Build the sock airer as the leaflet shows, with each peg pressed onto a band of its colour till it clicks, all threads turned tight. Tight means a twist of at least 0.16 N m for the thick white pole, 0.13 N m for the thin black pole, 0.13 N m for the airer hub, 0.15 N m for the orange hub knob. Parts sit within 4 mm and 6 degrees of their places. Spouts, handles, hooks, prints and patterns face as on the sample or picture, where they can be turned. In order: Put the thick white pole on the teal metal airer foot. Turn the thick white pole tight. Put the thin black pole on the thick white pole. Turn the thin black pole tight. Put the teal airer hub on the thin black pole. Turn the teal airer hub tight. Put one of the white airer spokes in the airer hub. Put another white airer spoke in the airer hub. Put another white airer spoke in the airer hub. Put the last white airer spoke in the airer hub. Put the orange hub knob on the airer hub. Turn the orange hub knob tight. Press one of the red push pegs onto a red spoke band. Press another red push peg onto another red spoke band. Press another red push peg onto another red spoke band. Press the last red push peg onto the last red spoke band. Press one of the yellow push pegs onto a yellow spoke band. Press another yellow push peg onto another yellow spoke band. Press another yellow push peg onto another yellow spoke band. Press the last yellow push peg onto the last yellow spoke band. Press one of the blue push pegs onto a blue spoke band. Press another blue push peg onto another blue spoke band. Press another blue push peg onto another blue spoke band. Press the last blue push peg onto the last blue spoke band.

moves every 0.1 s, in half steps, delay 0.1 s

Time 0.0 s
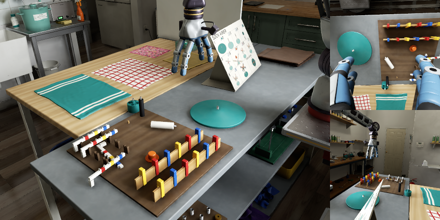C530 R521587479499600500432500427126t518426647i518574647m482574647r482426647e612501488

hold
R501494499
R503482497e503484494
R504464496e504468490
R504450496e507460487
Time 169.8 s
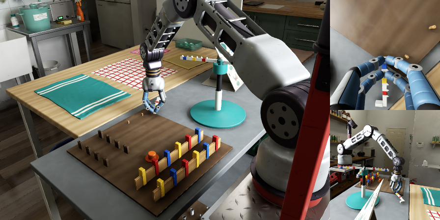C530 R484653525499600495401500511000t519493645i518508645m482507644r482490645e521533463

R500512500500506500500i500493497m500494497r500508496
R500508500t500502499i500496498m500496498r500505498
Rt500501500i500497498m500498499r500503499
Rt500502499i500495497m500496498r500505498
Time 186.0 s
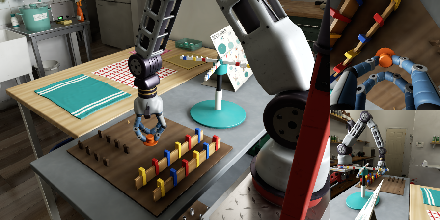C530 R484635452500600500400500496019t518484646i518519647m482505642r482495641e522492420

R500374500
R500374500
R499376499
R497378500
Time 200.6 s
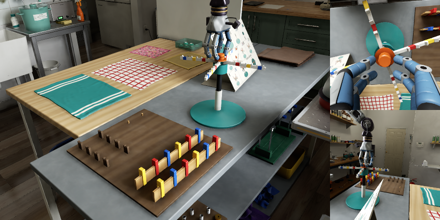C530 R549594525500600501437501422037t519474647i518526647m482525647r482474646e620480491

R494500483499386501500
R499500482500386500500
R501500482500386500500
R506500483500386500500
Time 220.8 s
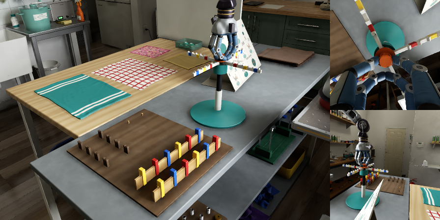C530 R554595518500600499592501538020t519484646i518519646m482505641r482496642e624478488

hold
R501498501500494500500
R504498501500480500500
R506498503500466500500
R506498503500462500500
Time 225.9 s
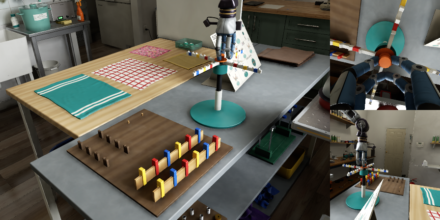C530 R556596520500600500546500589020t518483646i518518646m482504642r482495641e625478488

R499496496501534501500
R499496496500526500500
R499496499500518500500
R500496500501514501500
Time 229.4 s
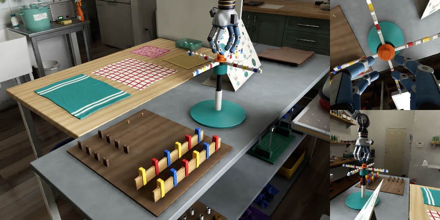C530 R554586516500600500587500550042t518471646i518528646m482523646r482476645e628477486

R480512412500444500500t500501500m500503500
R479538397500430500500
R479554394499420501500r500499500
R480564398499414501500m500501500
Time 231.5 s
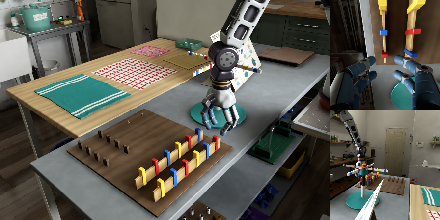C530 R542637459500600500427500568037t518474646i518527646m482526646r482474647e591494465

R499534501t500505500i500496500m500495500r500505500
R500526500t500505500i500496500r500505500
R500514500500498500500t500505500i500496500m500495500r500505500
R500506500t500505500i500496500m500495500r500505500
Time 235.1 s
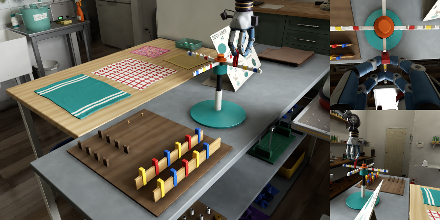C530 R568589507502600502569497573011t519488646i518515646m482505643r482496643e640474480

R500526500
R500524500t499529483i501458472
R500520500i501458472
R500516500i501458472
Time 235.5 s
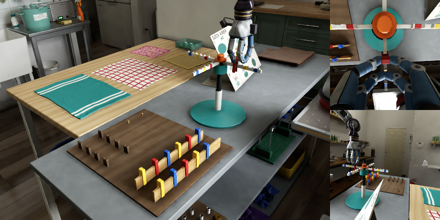C530 R568595507502600502569497573011t518488646i518515646m482505643r482496643e636475481

Rt500530483i501458472
R500512500t501530483i501458472m500467476r500533476
Rt501531482i501457471m500466475r500534475
hold
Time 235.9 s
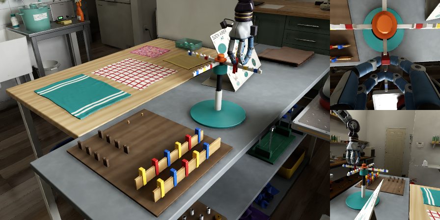C530 R568596507501600503569497573011t518488646i518515645m482505643r482496643e636475481

Rt500524487i500466481m500473483r500527483
R500510500t500509496i500487495m500490495r500510495
R500506500t500499500i500499500m500500501r500501500
R500504500i500499500m500501500r500500499
R500500500t500499500i500499500r500500499
R500496500i500499500m500500499r500500499
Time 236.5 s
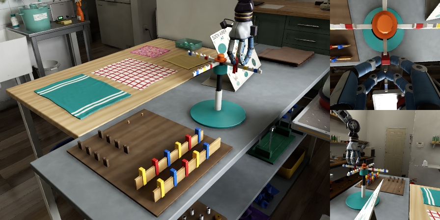C530 R568596507502600503569497573015t518486646i518517646m482507644r482494644e636475481

R500492500t500498500i500502500m500502500r500498500
R500478500t500493500i500507500m500509501r500491501
R497464497t500488500i500512500m500515502r500485502
R484456484500490500500t500489500i500511500m500517502r500483502
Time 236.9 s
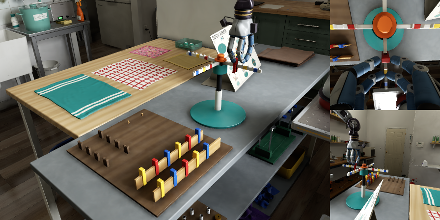C530 R568593507502600503569497573024t518481646i518521646m482512644r482489644e637474481

R465458467500480500500i500506500m500512502r500487502
R439468442499466499500m500507501
R418482424497452500500i500499501r500496501
R407502412497442500500i500499500m500502500
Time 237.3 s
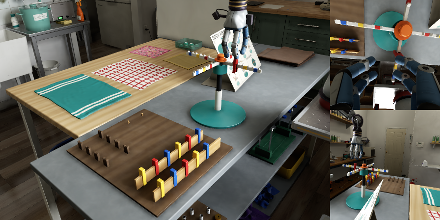C530 R558585498502600503554497584041t518472646i518529646m482526646r482474646e637474479

R407518409497434500500i500499500
R407538412497430500500
R411552416496428501500
R417570422496426501500
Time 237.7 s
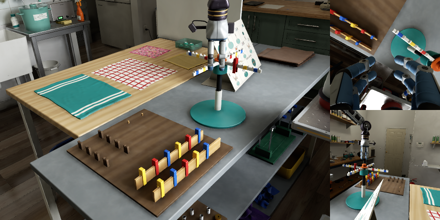C530 R539590480502600502509498600040t518472646i518528646m482528646r482473646e621478476

R425584428496426501500
R436602439497430503500
R446614452499432501500
R462622467499438501500
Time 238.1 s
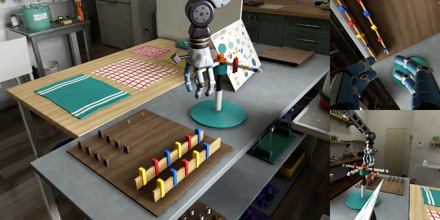C530 R523608466501600501458499591040t518472646i518528646m482528646r482473646e601488471

R475622477497446503500
R489604489497460503500
R493580496499472501500
R499542499
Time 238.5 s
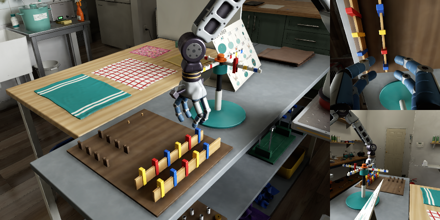C530 R519632462500600500429500570040t518472646i518528646m482528646r482473646e584500467

hold
hold
R499500501500500500500
R499502501i500499500m500499500r500501500
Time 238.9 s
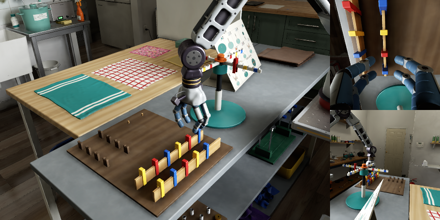C530 R518635461500600500427500568040t518472646i518528646m482528646r482473646e582502467

R500510500t501504500i500495500m500496500r500505500
R500520500
R500530500i500495500m500496500r500505500
R499536501t500504500i500495500m500496500r500505500
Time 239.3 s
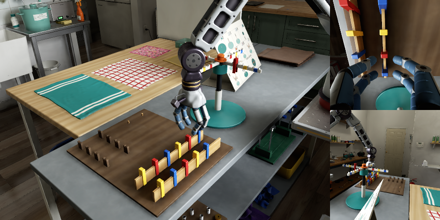C530 R518639461500600500426500568032t519476646i518524646m482524646r482477646e579505467

R500532500i500495500m500496500r500505500
R500526500t500504500i500495500m500496500r500505500
R500514500t500503500i500495500m500496500r500505500
R499508501t500503500i500495500m500496500r500505500
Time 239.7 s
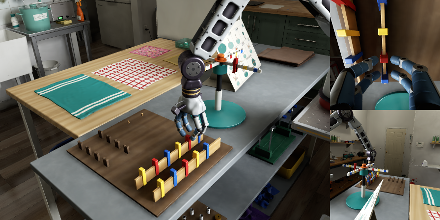C530 R518644461500600500426500568023t519480646i518519646m482520646r482482646e577507467

Rt500503500i500495500m500496500r500505500
R500502500t500503500i500495500m500496500r500505500
R500502500t500503500i500495500m500496500r500504500
R500500500t500498500i500501500m500496500
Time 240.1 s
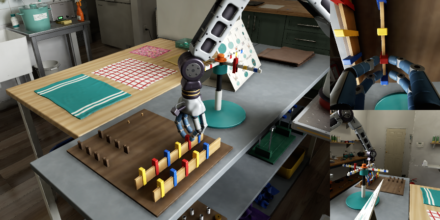C530 R518645462500600500426500568016t519483646i518514647m482516646r482488647e576508467

R500482500m500496500
R501460499t500506498i500490496m500493497r500508497
R501432499t500520492i500471486m500476487r500526486
R501410501t500530484i500459472m500463474r500538472
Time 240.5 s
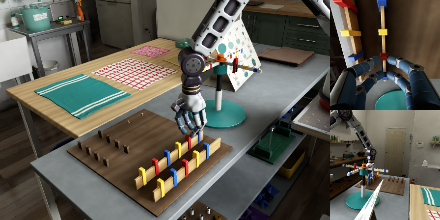C530 R518639461500600500426500568009t519485645i518510645m482509645r482493645e578506467

R504386507t500495503i500507504m500503503r500494503
R506398508t500497503i500509505
R503444506t500498503
Ri500503501m500501500r500499500
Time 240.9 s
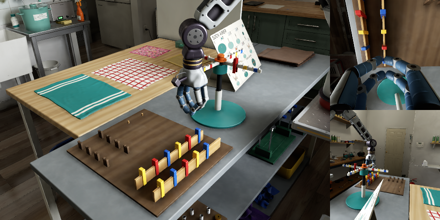C530 R519619463499600500426499568004t519488646i518507645m482509646r482492646e590495468

Rt500512495i500483492m500481491r500518491
R500504500t500498500i500505500m500504500r500495500
R499520499t500492501i500512502m500510502r500489502
R499542496499502499500t500488502i500516503m500514502r500485502
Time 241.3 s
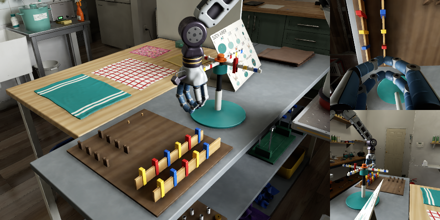C530 R519620463500600500426500568007t519488646i518510645m482510646r482489646e590495468

R499562496499504499500t500488501i500514501m500514501r500486501
R497570497499506499500t500489500i500513500m500513500r500487500
R497562497499504499500t500492500i500509500
R497544497499502499500
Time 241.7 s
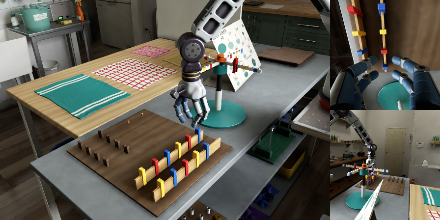C530 R518632462501600499429501570034t519475647i518524646m482524647r482475647e584500468

R499522499
hold
hold
R501508499t500501500i500499500r500501500
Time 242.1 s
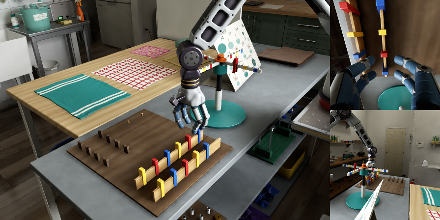C530 R518636462502600499429502570040t519472647i518528647m482528646r482472647e580504468

R501520499t500505500i500496500m500496500r500504500
R501530499501498501500t500506500i500495500m500495500r500505500
R503534500t500506500i500495500r500505500
R503534500500498503500t500506500i500495500m500495500r500505500
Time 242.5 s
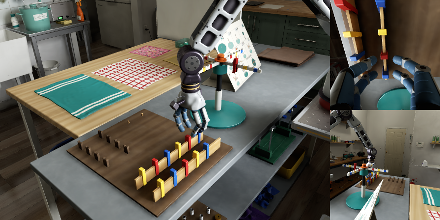C530 R518640461501600499428501570031t519477647i518524647m482524646r482476647e579505467

R500526500t500506500i500495500m500495500r500505500
R500514500t500506500i500495500m500495500r500505500
R500506500t500506500i500495500m500495500r500505500
R500502500t500506500i500495500m500495500r500505500
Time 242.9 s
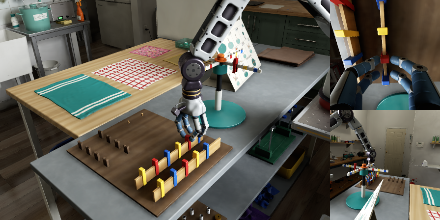C530 R519645461500600499428501569018t519484647i518518647m482519646r482481647e576508467

R500502500t500501500i500495500m500495500r500505500
R500504500i500500499m500495500r500505500
R500502500m500495500r500505500
R500484500t500510496i500489496m500492496r500509496
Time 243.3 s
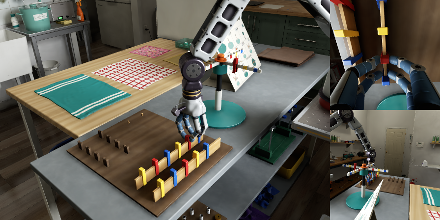C530 R519645461500600499428501569016t519485647i518517646m482512647r482488647e576508467

R500458500t500522490i500471487m500475487r500525486
R500430500t500532481i500457473m500464474r500536473
R500408503t500532480i500456470m500467475r500533475
R503386506t500531481i500457472m500469478r500531478
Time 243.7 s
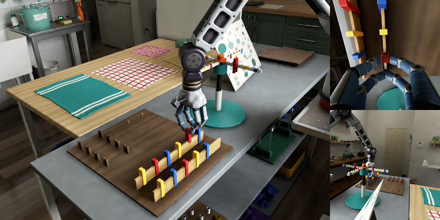C530 R519635461500600499428500569012t519488646i518515646m482505643r482495642e580504467

R507374513t500530482i500458473m500470479r500530479
R514370523r500531479
R520372534
R527376544
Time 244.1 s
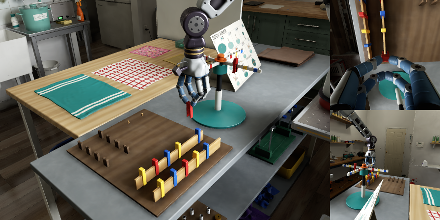C530 R521609465499600499428500569011t519488646i518515646m482505642r482495642e595491470

R535384555
R544396569
R549406581
R556422591501498499500
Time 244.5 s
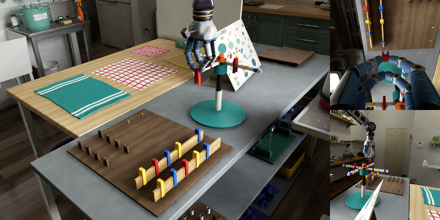C530 R530583480499600499428500569011t519488646i518515646m482505642r482495643e616480476

R561436598
R565450605
R568464610
R571480613
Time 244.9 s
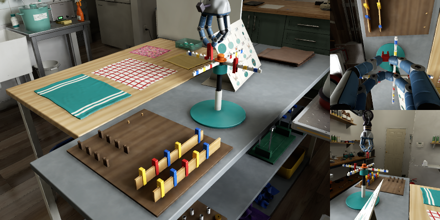C530 R542572499500600499427500569011t519488646i518515646m482505642r482495643e627477480

R571492613
R571506613t499529483i500458474m500470480r500530479
R569520612
R564536603
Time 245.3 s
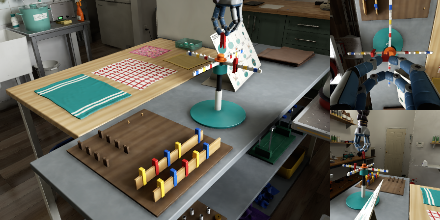C530 R558571522500600499427500569011t518488646i518515646m482505643r482495642e636475483

R555546589
R535546561r500530480
R517538531
R506520511m500471480
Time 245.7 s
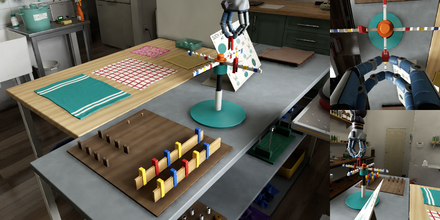C530 R568580538500600499427501569011t518488646i518515646m482505643r482495643e636475488

Ri500459474
hold
hold
R500514494496502507500
R501528490493504513500
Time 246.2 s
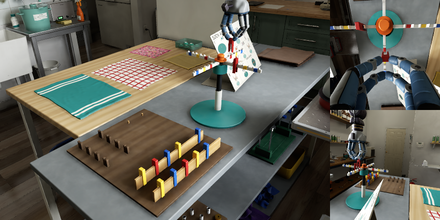C530 R568582539500600500427500569011t518488646i518515646m482505643r482495643e635476489

R501538493494504508500
R500542497
R500538500
R501528499
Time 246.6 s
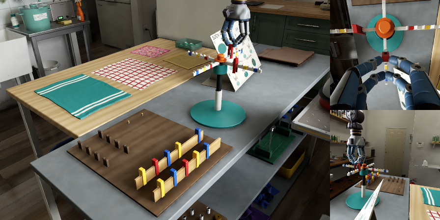C530 R568589538495600496429499570011t518488646i518515646m482505643r482495643e634476491

R500524500
R500528500
R500526500t501529483i499458473m500470479r500530479
R500520500
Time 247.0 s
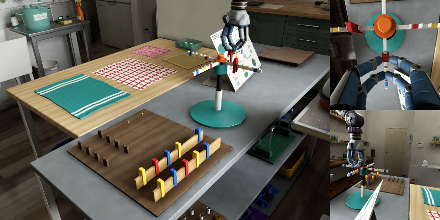C530 R568594538495600496429499570011t518488646i518515646m482505643r482495643e632477492

R499516499
Rt500530482i500457473m500469478r500531478
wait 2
R500510497t500517492i500475489m500482490r500518490
R500508497t501500500i500499500m500499500r500501500
R499506499t500499500i500500501m500501500r500499500
